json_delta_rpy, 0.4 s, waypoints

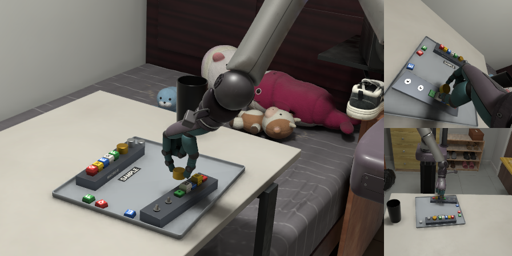R 513 134 78, 0 0 -100, 100 -6 0, 14, tips 15 26 124, 15 65 125, 6 43 71, -10 41 63, -21 39 57. Base. Camera -109 1058 675, 49 -77 -41, -83 -56 5

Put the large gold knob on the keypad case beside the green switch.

{"arm": {"position": {"x": -15.7, "y": 59.0, "z": -13.2}, "rotation": {"roll": 0.0, "pitch": 0.1, "yaw": 0.1}, "grip": 0.11, "thumb": {"thumb_x": 0.0, "thumb_y": 2.7, "thumb_z": -0.6}, "index": {"index_x": 0.2, "index_y": -2.4, "index_z": 0.1}, "middle": {"middle_x": -0.1, "middle_y": -0.1, "middle_z": -0.2}, "ring": {"ring_x": 0.3, "ring_y": -0.3, "ring_z": 0.4}, "little": {"little_x": 0.4, "little_y": -0.1, "little_z": 0.3}}}
